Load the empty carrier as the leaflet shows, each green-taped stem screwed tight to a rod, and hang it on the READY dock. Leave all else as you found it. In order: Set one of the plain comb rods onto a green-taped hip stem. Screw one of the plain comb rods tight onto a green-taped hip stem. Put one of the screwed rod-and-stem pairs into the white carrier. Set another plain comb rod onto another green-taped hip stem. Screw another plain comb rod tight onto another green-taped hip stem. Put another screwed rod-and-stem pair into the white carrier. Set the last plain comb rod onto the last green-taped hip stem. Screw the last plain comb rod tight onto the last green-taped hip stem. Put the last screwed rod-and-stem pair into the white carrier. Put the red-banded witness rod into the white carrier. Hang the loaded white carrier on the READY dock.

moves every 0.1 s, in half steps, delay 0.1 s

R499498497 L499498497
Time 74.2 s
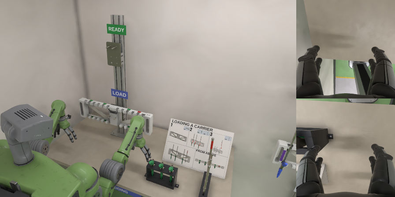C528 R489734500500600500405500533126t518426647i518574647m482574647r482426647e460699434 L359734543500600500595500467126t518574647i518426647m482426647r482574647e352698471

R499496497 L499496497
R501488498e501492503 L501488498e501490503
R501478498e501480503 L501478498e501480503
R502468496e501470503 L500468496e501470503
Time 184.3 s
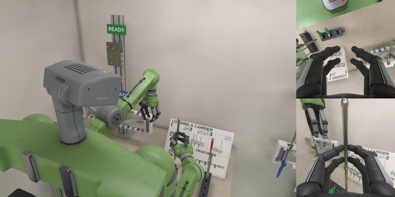C528 R539673472486500599599500514005t518490646i518511646m482511646r482490646e508706352 L507663499499600500423500564027t518522647i518479647m482479647r482521647e460624442

R440518525
R453522520
R465524511
R475520507
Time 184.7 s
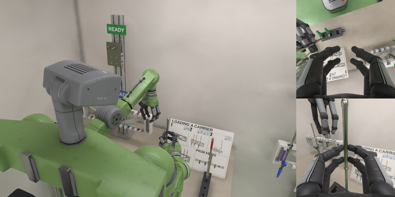C528 R528677476485500599599500515005t518490646i518511646m482511646r482490646e506706350 L507663499500600500423500564027t518522647i518479647m482479647r482521647e460624442

R486512503
L497498497
hold
hold
R499506497 L500498496500496500500
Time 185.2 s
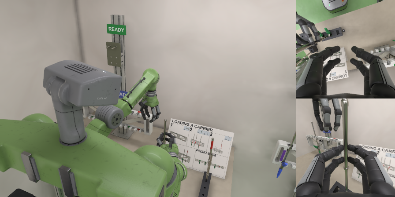C528 R527679477485500599599500515005t518490646i518511646m482511646r482490646e506707349 L507663499500600500423500564027t518522647i518479647m482479647r482521647e460624442

R501514498 L500498494500490500500
R501518498e501502498 L501498492500482500500e504506502
R498514499e498504499 L504498491500474500500e506508500
R498512499e500506500 L506500490500466500500e506506500
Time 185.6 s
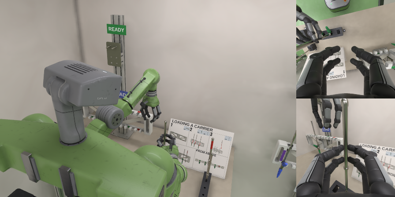C528 R527682477485500599599500515005t518490646i518511646m482511646r482490646e505707349 L507662499499600500418500557027t518522647i518479647m482479647r482521647e461624442

R498508499 L509498489501460498500e507498499
R499504497e501500503 L511498485501454498500e508500497
R497504497e500500500 L513496484500446500500e510500496
R497506497e500502500 L514498482500440500500e512502496
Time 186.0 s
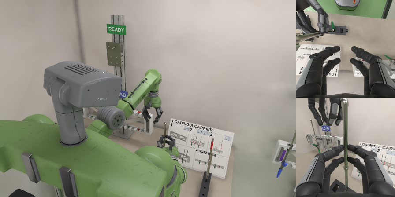C528 R527684477485500599599500515005t518490646i518511646m482511646r482490646e505708348 L510662496500600500404500528027t518522647i518479647m482479647r482521647e462625441

R498506499 L516498483500436500500e511500494
L516500483500438500500e509500493
R497500501 L513498484500442500500e509500495
L511500485501450498500e508502497
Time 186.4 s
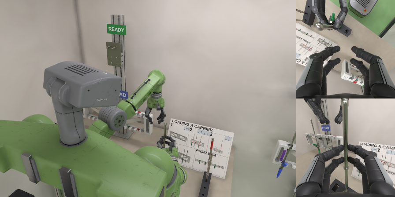C528 R527685477485500599599500515005t518490646i518511646m482511646r482490646e505708348 L515662493500600500402500478027t518522647i518479647m482479647r482521647e465625439

R496500498 L511498485501456498500e506498496
R495500496 L513500479500464500500e508500490
R495500496e500498500 L515500474500470500500e511506489
R498500495e500502500 L517502470500476500500e511508489
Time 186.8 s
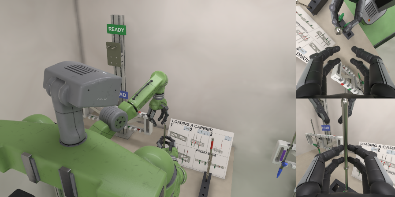C528 R527685477485500599599500515005t518490646i518511646m482511646r482490646e505708348 L517663490500600500411500454027t518522647i518479647m482479647r482521647e466624438

Re501500503 L518500473500480500500e511506489
R501500498 L515502474500488500500
R501500498 L514500476
R500500500 L514500477
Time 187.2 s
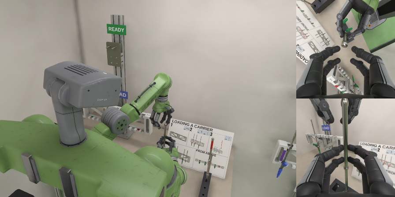C528 R527685477485500599599500515005t518490646i518511646m482511646r482490646e505708348 L522663484500600500417500443027t518522647i518479647m482479647r482521647e468626434

R499500502 L512498481500496500500t500496500i500504500m500504500r500497500
Re502498505 L503498486500476500500t500495498i500506498m500506498r500494498e504502495
R496502500m500480490r500517492e501496503 L494498489501454498500t500497500i500503500m500503500r500497500e497506497
L489500491501432498500t500499500i500501500m500501500r500499500e493506495
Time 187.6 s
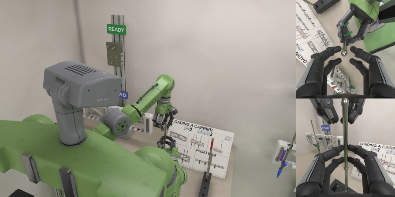C528 R528685477485500599599500515005t519490646i518511646m482511646r482490646e505708348 L524663481500600501429500430018t518517646i518483646m482483646r482517646e469626433

R494502498 L488500488498418499500e493502495
L491498485498412499500e496500494
Re501500503 L493498486500412500500e496504494
L495500485500412500500e499502493
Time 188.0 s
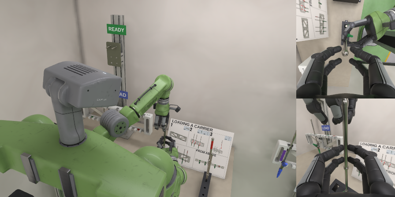C528 R527685477485500599599500515005t519490646i518511646m482511646r482490646e505708348 L523663479500600500475500403019t518518647i518482647m482482647r482517647e467627431

L497500486500414500500e500500494
L499498487500424500500e502502496
L500498489500440500500e502498496
L499498493500464500500e501496498
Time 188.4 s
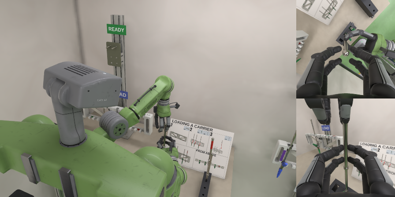C528 R527685477485500599599500515005t519490646i518511646m482511646r482490646e505708348 L523663476500600500533500405019t518518647i518482647m482482647r482517647e467627430

hold
hold
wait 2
L498500499
L497500501
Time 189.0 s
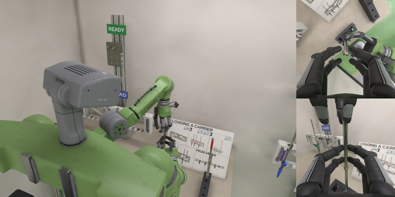C528 R527685477485500599599500515005t519490646i518511646m482511646r482490646e505708348 L523663476500600500542500409019t518518647i518482647m482482647r482517647e467627429

hold
hold
hold
L497498497
L500496496t500496500i500503500m500503500r500497500
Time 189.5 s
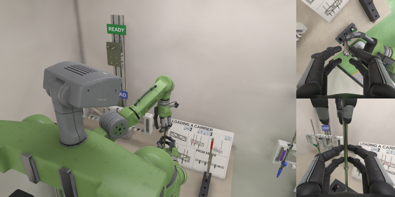C528 R527685477485500599599500515005t519490646i518511646m482511646r482490646e505708348 L523663476500600500542500409019t518518647i518482647m482482647r482517647e467627429

Lt500494500i500505500m500505500r500495500
Lt500494500i500505500m500505500r500495500
L496498498t500494500i500505500m500505500r500495500
Lt500494500i500505500m500505500r500495500
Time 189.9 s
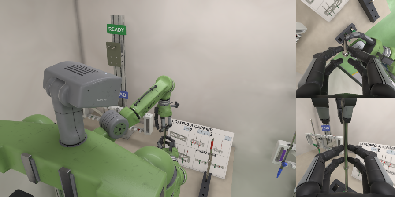C528 R527685477485500599599500515005t519490646i518511646m482511646r482490646e505708348 L523663476500600500542500409010t518512647i518486647m482487647r482513647e467626429

Lt500499500i500501500m500505500r500495500
Lt500500499m500505500r500495500
Lm500506500r500495500
Lt500493498i500507497m500504498r500496498
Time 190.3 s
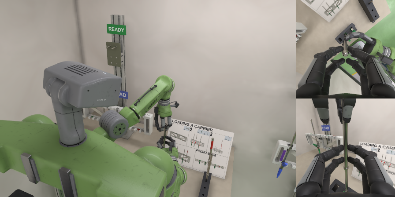C528 R527685477485500599599500515005t519490646i518511646m482511646r482490646e505708348 L523663476500600500542500409009t518512647i518487647m482493647r482507647e467626429

Lt500489496i500513495m500509495r500491495
Lt500485494i500519492m500514492r500485492
Li500519492
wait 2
Lr500487493
hold
Rt500509496i500485493m500484493r500512495
Rt500503499i500495498m500494498r500504499
Rt500499500i500501500m500501500r500499500 L496500498
Rt500499500i500501500m500501500r500499500
Rt500498500i500502500m500502500r500499500
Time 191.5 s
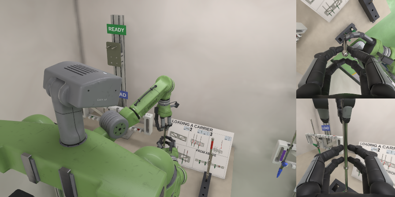C528 R527685477485500599599500515008t519488647i518513646m482513647r482488647e505708348 L523663476500600500542500409005t518509647i518488647m482494646r482505645e467626429

Rt500498500i500502500m500502500r500498500
Rt500496500i500504500m500504500r500496500
Rt500496500r500496500
hold
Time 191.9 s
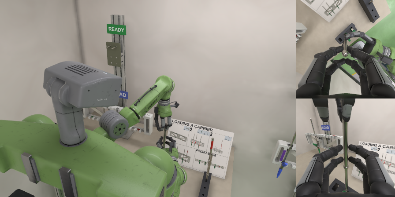C528 R527686477485500599599500515016t519484647i518516647m482516647r482485647e505708348 L523663476500600500542500409005t518509647i518488647m482494646r482505645e467626429

Rr500498500
Rt500499500
hold
L498500499500504500500
L497500503500530500500
L495500507500562500500
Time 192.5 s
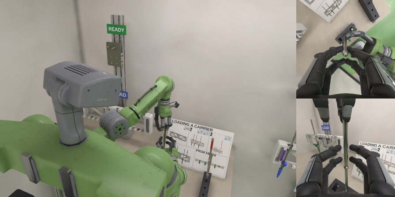C528 R527685477485500599599500515018t519483647i518517647m482517647r482483647e505708348 L523663476500600500539500408005t519509647i518488647m482494646r482505645e467626429

R498498499 L495500513500588500500
L498500516500606500500
L499500517500614500500
L502500516500616500500
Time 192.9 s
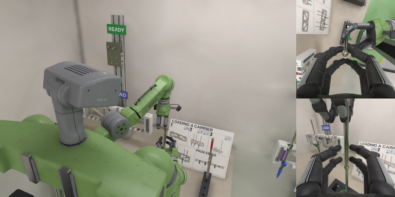C528 R527685477485500599599500515018t519483647i518517647m482517647r482483647e505708348 L523663480500600500463500407005t519509647i518488647m482494646r482505645e469628432

R498498499 L507500514500616500500
L511500511500616500500
L512500507500614500500
L514500503501614498500
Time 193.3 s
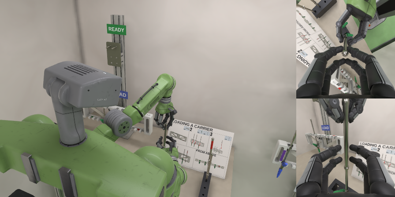C528 R527685477485500599599500515018t519483647i518517647m482517647r482483647e505708348 L526663482500600500406500467005t519509647i518488647m482494646r482505645e472628435

R498498499 L515500500501616498500
L515498495500616500500
R498500499 L514500493500616500500
R500500500 L513500490501616498500
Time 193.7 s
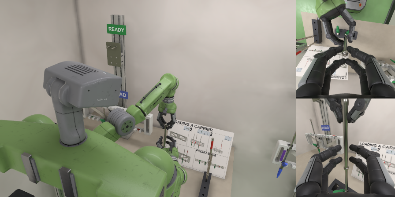C528 R528685477485500599599500515018t519483647i518517647m482517647r482483647e505708348 L529663482500600499408500539005t519509647i518488647m482494646r482505645e474628436

L510500487501616498500
L506500485503614499500
L502500484503614499500
L499500482500614500500
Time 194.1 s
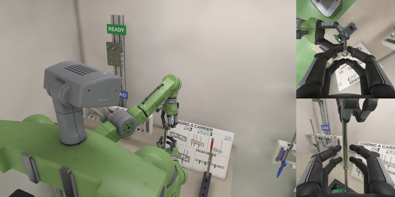C528 R528685477485500599599500515018t519483647i518517647m482517647r482483647e505708348 L532663480500600500479500598005t519509647i518488647m482494646r482505645e476629434

L495500481500616500500
R498498499 L492500482500616500500
L488500482500616500500
R498498499 L485500485500616500500
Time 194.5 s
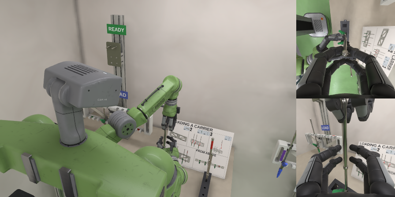C528 R528685477485500599599500515018t519483647i518517647m482517647r482483647e505708348 L532663476500600500559500580005t519509647i518488647m482494646r482505645e474628432

L483500489500616500500
L482500492500612500500
L483500495500598500500
R497498501 L484500496500578500500
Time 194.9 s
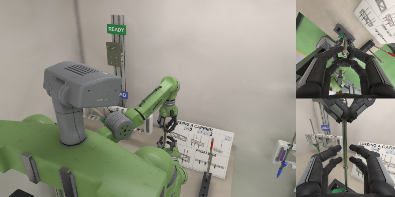C528 R528685477485500599599500515018t519483647i518517647m482517647r482483647e505708349 L529663474500600500599500513005t519509647i518488647m482494646r482505645e472629430

L490500498500546500500
hold
hold
L496500498500500500500
